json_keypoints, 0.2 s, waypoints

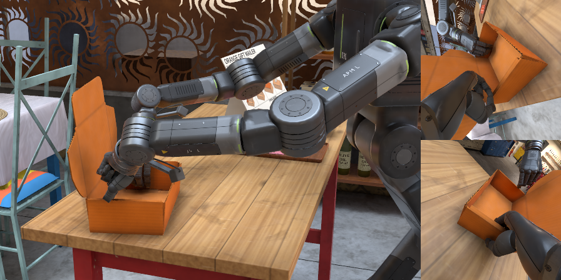R 564 -103 27, -1 0 -100, 19 98 0, 7, tips 15 39 122, 21 60 124, 4 61 124, -12 61 121, -28 61 110. L 648 145 81, 54 -10 -83, 16 99 -1, 0, tips 16 -41 106, 20 -50 107, 6 -45 63, -10 -43 56, -22 -42 51. Base. Camera 550 1334 574, -10 -95 -29, -99 11 0
{"right": {"points": [564.8, -103.3, 146.6, 561.2, -116.4, 26.6, 566.4, -90.3, 26.6], "thumb": [15.2, 39.0, 121.9], "index": [20.9, 60.4, 124.4], "middle": [3.7, 60.9, 123.9], "ring": [-12.1, 60.7, 121.2], "little": [-27.9, 61.0, 109.6]}, "left": {"points": [583.4, 156.3, 181.4, 650.1, 154.7, 81.1, 646.8, 135.0, 81.3], "thumb": [16.5, -40.9, 105.6], "index": [19.6, -50.0, 106.9], "middle": [6.2, -44.8, 62.9], "ring": [-10.0, -43.3, 56.0], "little": [-21.8, -42.0, 50.8]}, "base": [0.0, 0.0, 0.000]}

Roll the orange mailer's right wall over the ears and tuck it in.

{"right": {"points": [565.8, -103.4, 146.1, 563.0, -113.1, 26.2, 567.0, -93.5, 26.1], "thumb": [17.9, 59.6, 112.3], "index": [20.2, 45.5, 118.3], "middle": [4.1, 53.2, 120.1], "ring": [-11.6, 54.5, 118.7], "little": [-27.7, 61.6, 109.5]}, "left": {"points": [580.0, 154.7, 187.1, 646.4, 153.9, 86.7, 643.2, 134.1, 86.7], "thumb": [20.4, -58.1, 94.3], "index": [23.0, -34.9, 95.2], "middle": [6.2, -44.3, 63.3], "ring": [-10.3, -42.8, 55.6], "little": [-21.4, -41.9, 50.9]}}
